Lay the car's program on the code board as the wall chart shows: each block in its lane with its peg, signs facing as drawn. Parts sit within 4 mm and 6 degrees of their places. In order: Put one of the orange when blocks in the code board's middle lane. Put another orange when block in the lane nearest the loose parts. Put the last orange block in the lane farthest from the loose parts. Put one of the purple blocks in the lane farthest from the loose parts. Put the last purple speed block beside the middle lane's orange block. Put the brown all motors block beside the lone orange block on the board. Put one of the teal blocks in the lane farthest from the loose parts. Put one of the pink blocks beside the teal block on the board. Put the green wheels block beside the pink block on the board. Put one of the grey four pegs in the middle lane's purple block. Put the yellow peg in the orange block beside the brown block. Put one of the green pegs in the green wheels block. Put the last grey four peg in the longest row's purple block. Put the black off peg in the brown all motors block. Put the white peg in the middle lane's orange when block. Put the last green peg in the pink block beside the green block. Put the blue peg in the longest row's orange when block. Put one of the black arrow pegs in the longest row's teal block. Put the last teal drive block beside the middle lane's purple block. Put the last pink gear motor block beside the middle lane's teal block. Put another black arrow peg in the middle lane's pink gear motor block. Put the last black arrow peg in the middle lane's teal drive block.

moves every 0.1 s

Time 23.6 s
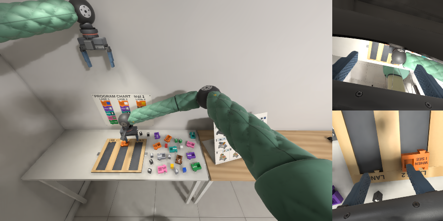C539 R442678373500600501401500486070e559574363 L416551399500600500600500501110e338515302

R562498496499487500500
R560500495499487499500
R561499496500487499500
R556501496500489500500
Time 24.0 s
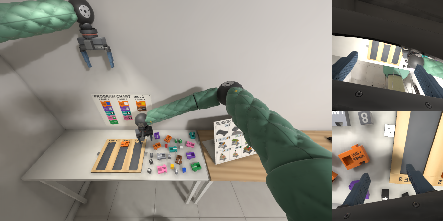C539 R468677372500600501406500467070e583568362 L415550399500600500600500501110e337515301

R546502496500491500500e535497494
R534502497500493500500
R521502497500496500500
R510501498500498499500
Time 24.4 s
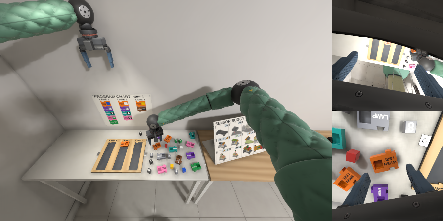C539 R483679371499600501410500457070e595567360 L415551399500600500600500501110e336515301

hold
hold
hold
R501509499
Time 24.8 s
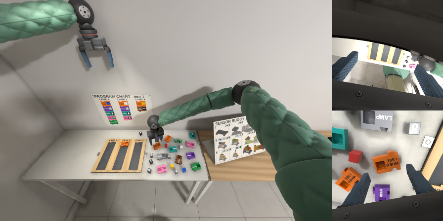C539 R484679371500600501410501456070e596566360 L415551399500600500600500501110e337515301

R501519499
R501521499
R501516500
R501511499
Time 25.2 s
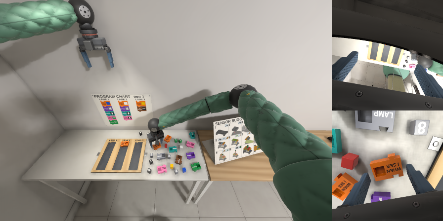C539 R484687371500600501410501456070e594572360 L415551399500600500600500501110e337515301

R501507498
hold
hold
hold
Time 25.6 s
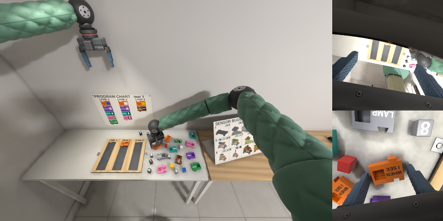C539 R484689371500600501410501456070e594574359 L415551399500600500600500501110e337515301

R500499500500500500460
R500499500500500500460
R501499499500500501460
R501498499500500501460
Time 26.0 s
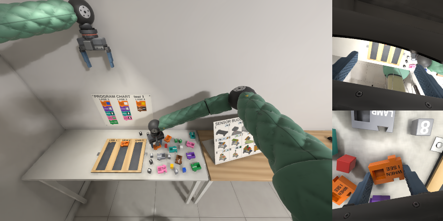C539 R484689371500600500410500456057e594574359 L415551399500600500600500501110e337515301

R501499499500500500490
R501499499500500500490
R501495499500500500490
R501487499e498495501
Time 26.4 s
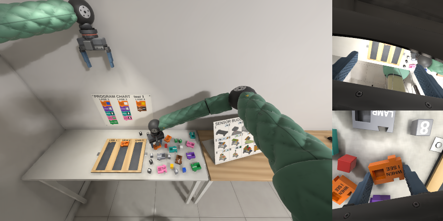C539 R484688371500600500410500456057e595574359 L415551399500600500600500501110e337515301

R499479499e497489502
R497474499500501500500
R489474499499504500500
R477478501499509501500
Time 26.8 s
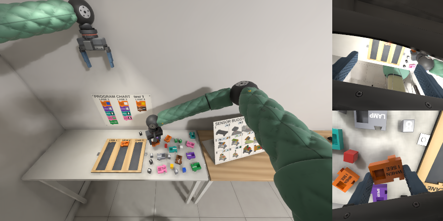C539 R480678371500600500408500460057e594568360 L415551399500600500600500501110e336515301

R463486502499514502500
R449493503500518503500e459514506
R445501503500520503500e453518505
R450507503500519503500e454519503
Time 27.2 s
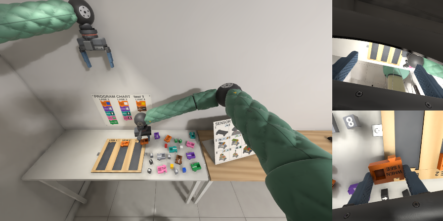C539 R459677373496600499401496486057e579571362 L415551399500600500600500501110e337515301

R461509503500515503500e465521500
R474510501501510502500e473519499
R487508500501505501500
hold
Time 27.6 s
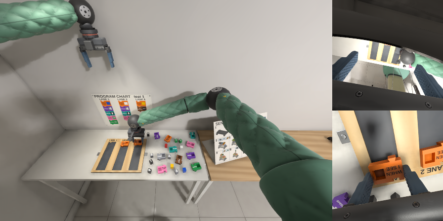C539 R449682374494600500400494499057e569576362 L416551399500600500600500501110e337515302

hold
hold
hold
R501506500
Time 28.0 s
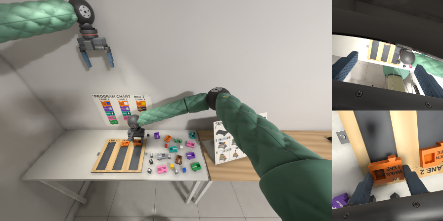C539 R449682374494600500400494499057e568577362 L415551399500600500600500501110e337515302

R501512500
R501511499
R502506500500501500500
R503502501
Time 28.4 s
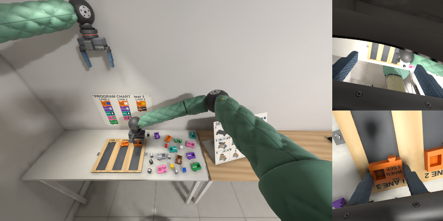C539 R449687374494600500400494500057e568580362 L415551399500600500600500501110e337515301

R503500501500500499500
R501500500500500497500
R500501499500500496500
R500501499500500496500
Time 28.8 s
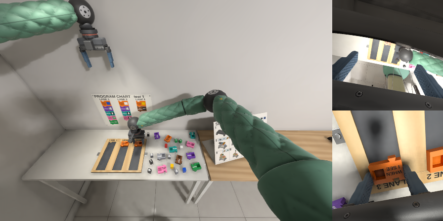C539 R449688375499600500400499500057e565580362 L415551399500600500600500501110e337515302

R500500499500500497500
hold
R501499499
hold
hold
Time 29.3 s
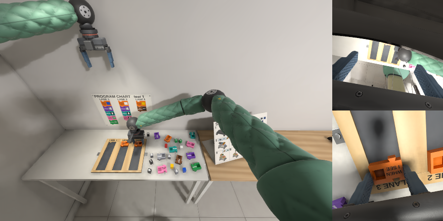C539 R449688374501600500400501500057e563580362 L415551399500600500600500501110e337515302

R501499499500500500513
hold
hold
hold
R501497499
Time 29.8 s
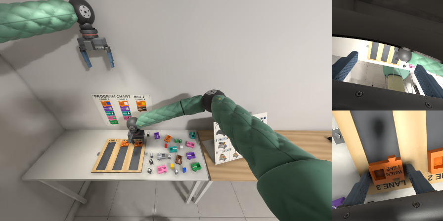C539 R449688374501600499400501500070e563580362 L415551399500600500600500501110e337515302

R501492499
R501487499
R503482499500499500500
R507479500500497500500
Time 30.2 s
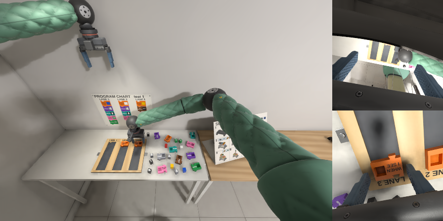C539 R449684374501600499400501499070e565577362 L415551399500600500600500501110e337515301

R516481503501492500500
R528486506500486500500
R542491509500479500500e532491499
R553495511500474500500e538488498
